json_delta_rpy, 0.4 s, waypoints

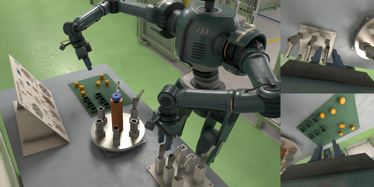R 387 -404 183, -26 14 -96, -45 -89 -1, 32. L 420 208 153, 2 -1 -100, -11 -99 1, 34. Base. Camera 945 751 895, -50 -65 -57, -80 60 1

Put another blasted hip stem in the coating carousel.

{"right": {"position": {"x": 0.0, "y": 0.0, "z": 0.1}}, "left": {"position": {"x": 0.1, "y": 0.6, "z": -31.9}}, "base": {"forward": -0.2, "left": 0.0, "turn_left": 0.0}}
